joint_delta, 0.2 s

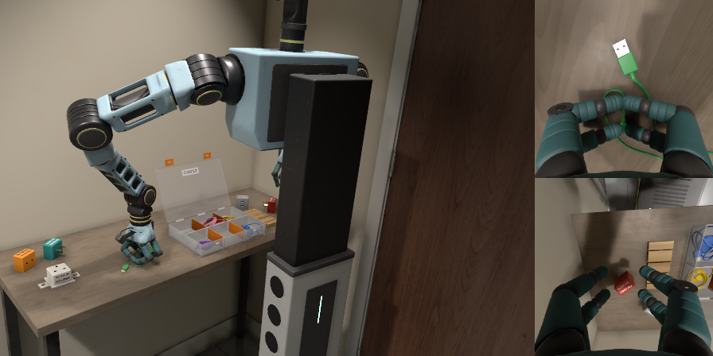R joints -7 -1 11 115 0 -108 -106, 360 -290 896, 0 0 -100, -10 99 0, 40, tips 19 -28 131, 19 28 131, -19 28 131, -19 -28 131. L joints 47 60 -108 99 47 -43 -93, 294 301 753, 1 0 -100, 90 43 1, 0, tips 19 5 110, 19 -7 110, -19 -9 107, -19 9 107. Torso joints 836. Base. Camera -864 750 1465, 75 -58 -33, -59 -81 8

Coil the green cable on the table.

R500500500501500499500501t500500500i500500500m500500500r500500500 L554485429497509517166500t500492494i500511492m500506496r500494496 B500500500
